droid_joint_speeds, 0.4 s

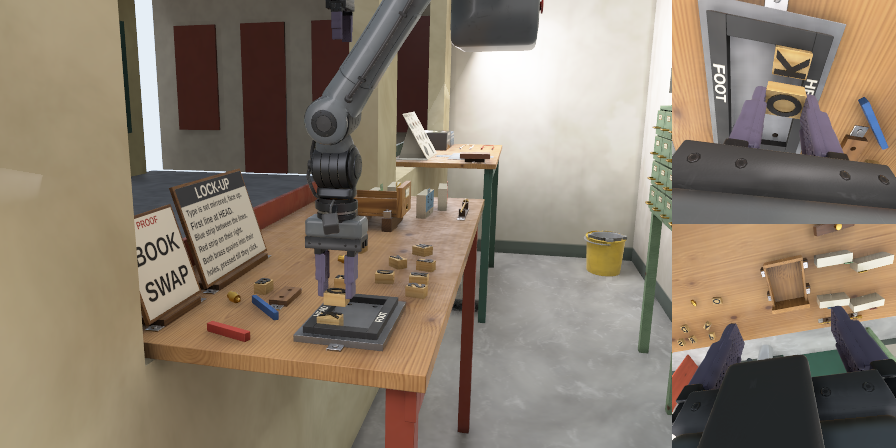R joints -30 139 41 111 -73 38 147, 446 -294 550, 0 0 -100, 0 -100 0, 94. L joints -11 85 -45 96 -35 -10 3, 215 549 70, 0 0 -100, 100 0 0, 37. Torso joints 731. Base. Camera -73 1505 395, 28 -94 -21, -96 -29 -1

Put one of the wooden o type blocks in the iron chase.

[0.00, 0.00, 0.00, 0.00, 0.00, 0.00, 0.00, 0.00, 0.01, -0.07, 0.00, -0.06, -0.01, -0.01, -0.05, 0.71, 0.000, 0.000, 0.000, 0.000]
